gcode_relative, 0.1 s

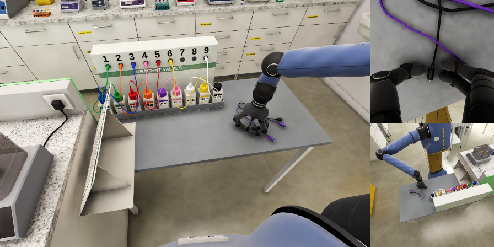R 581 -467 802, 0 0 -100, -65 -76 0, 29, tips 0 -27 158, 15 25 159, -15 25 160. Base. Camera 129 -27 1508, 62 -16 -77, -25 -97 0

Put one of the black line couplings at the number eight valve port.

G91 G1 X0.0 Y0.0 Z0.0 A0.1 B0.0 C0.5 S26.3
M100 (thumb) 0.0 3.1 0.6
M100 (index) 0.0 -3.7 -0.1
M100 (middle) 0.0 -5.0 0.0
